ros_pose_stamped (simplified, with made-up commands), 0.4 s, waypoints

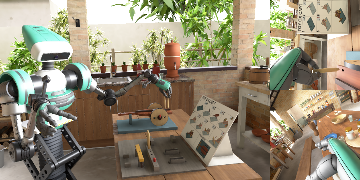R 523 -327 351, 91 23 -34, 27 -96 8, 96, tips 15 -12 123, 21 106 124, 4 106 125, -13 107 122, -28 104 102. L 452 653 230, 5 55 -83, -100 9 0, 0, tips 15 -35 125, 17 -56 126, 7 -46 63, -10 -43 56, -22 -42 50. Base. Camera 1150 -837 603, -54 82 -19, 84 54 -4
right_pose: {position: {x: 0.5226, y: -0.3267, z: 0.3512}, orientation: {x: -0.808, y: -0.135, z: -0.571, w: 0.048}}
right_gripper: {position: 0.0960}
right_thumb: {thumb_x: 0.0150, thumb_y: -0.0121, thumb_z: 0.1231}
right_index: {index_x: 0.0211, index_y: 0.1057, index_z: 0.1242}
right_middle: {middle_x: 0.0040, middle_y: 0.1063, middle_z: 0.1253}
right_ring: {ring_x: -0.0125, ring_y: 0.1067, ring_z: 0.1216}
right_little: {little_x: -0.0281, little_y: 0.1044, little_z: 0.1022}
left_pose: {position: {x: 0.4518, y: 0.6532, z: 0.2303}, orientation: {x: -0.644, y: 0.707, z: 0.196, w: 0.215}}
left_gripper: {position: 0.0003}
left_thumb: {thumb_x: 0.0152, thumb_y: -0.0354, thumb_z: 0.1247}
left_index: {index_x: 0.0166, index_y: -0.0558, index_z: 0.1262}
left_middle: {middle_x: 0.0067, middle_y: -0.0456, middle_z: 0.0625}
left_ring: {ring_x: -0.0097, ring_y: -0.0430, ring_z: 0.0559}
left_little: {little_x: -0.0218, little_y: -0.0420, little_z: 0.0505}
base: {forward: 0.0000, left: 0.0000, turn_left: 0.000}

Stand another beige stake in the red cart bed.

right_pose: {position: {x: 0.5229, y: -0.3270, z: 0.3510}, orientation: {x: -0.809, y: -0.134, z: -0.571, w: 0.048}}
left_pose: {position: {x: 0.4457, y: 0.6608, z: 0.2186}, orientation: {x: -0.644, y: 0.707, z: 0.198, w: 0.215}}
left_gripper: {position: 0.0000}
left_thumb: {thumb_x: 0.0159, thumb_y: -0.0456, thumb_z: 0.1218}
left_index: {index_x: 0.0180, index_y: -0.0460, index_z: 0.1229}
left_middle: {middle_x: 0.0067, middle_y: -0.0448, middle_z: 0.0632}
left_ring: {ring_x: -0.0100, ring_y: -0.0424, ring_z: 0.0557}
left_little: {little_x: -0.0214, little_y: -0.0421, little_z: 0.0504}
